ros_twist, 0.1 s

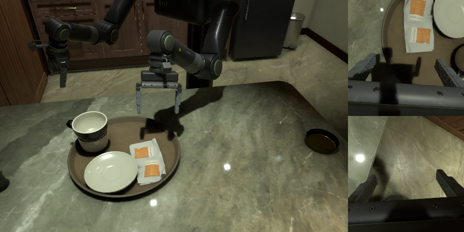R 662 -239 81, 10 -29 -95, -29 -92 25, 110. L 647 279 123, 33 17 -93, 69 -72 11, 110. Camera 1188 720 648, -64 -45 -62, -58 82 0

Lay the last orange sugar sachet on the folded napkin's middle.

finished: true
